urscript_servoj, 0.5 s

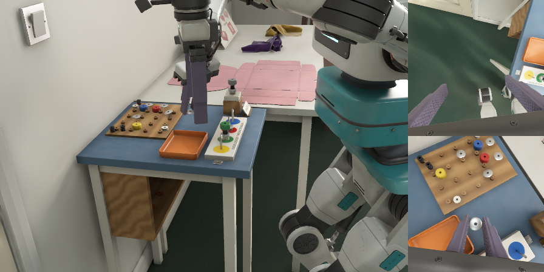R joints 110 37 -119 110 -97 82 -50, 471 -236 81, 19 -30 -93, -85 -53 0, 28. L joints 118 33 -98 87 -67 98 -126, 481 166 257, 0 0 -100, 0 -100 0, 128. Torso joints 280. Base. Camera 544 917 561, -9 -89 -45, -99 12 -4
servoj([1.9255, 0.6377, -2.0772, 1.9274, -1.6922, 1.4338, -0.8733]) # right
rq_move(200) # right
servoj([2.0516, 0.5777, -1.7189, 1.5188, -1.1750, 1.7105, -2.2025]) # left
rq_move(0) # left
set_torso([0.280])
set_base([0.000, 0.000, 0.0000])

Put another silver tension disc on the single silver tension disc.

servoj([1.9606, 0.7053, -2.0097, 2.2225, -1.5784, 1.4422, -0.6385]) # right
rq_move(215) # right
servoj([2.0512, 0.5779, -1.7192, 1.5195, -1.1758, 1.7095, -2.2023]) # left
set_base([0.000, 0.000, -0.0001])
